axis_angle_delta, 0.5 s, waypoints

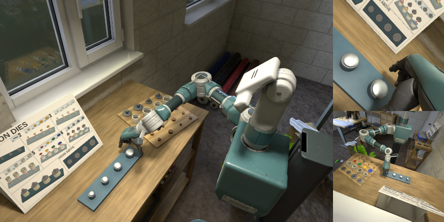R 533 -42 57, 0 1 -100, 99 15 0, 66, tips 16 -10 124, 15 98 126, 7 43 74, -10 40 66, -21 40 59. Base. Camera 118 525 889, 30 -70 -65, -90 -44 6

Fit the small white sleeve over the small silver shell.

position: 3.6 -7.6 2.5; rotation: -0.15 -0.21 -0.97 1.9; gripper: 3.8; thumb: 0.0 2.3 0.1; index: 0.0 -1.4 -0.1; middle: 0.0 0.1 -0.1; ring: 0.0 0.0 0.0; little: -0.1 0.0 -0.1
base: 0.0 0.0 0.0
